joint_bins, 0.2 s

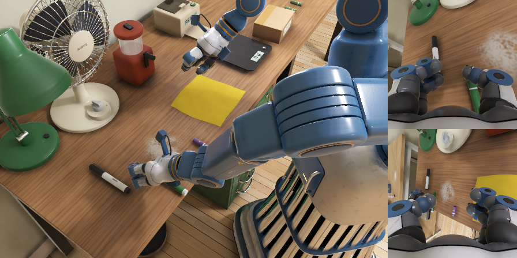R joints 47 22 28 145 2 -30 102, 427 -247 183, 70 10 -71, -50 -64 -58, 50, tips 0 -37 109, 15 36 110, -15 36 110. L joints -1 66 4 102 -24 -30 45, 585 -28 58, 62 -51 -59, -77 -55 -33, 30, tips 0 27 108, 15 -26 109, -15 -25 109. Torso joints 204. Camera 547 453 760, -11 -64 -76, -98 18 -1

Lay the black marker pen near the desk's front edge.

128 128 128 128 128 128 128 111 128 128 128 128 128 128 128 128 128 130 140 136 92 122 152 134 66 128 128 128 128 128 128 128 128 128 128
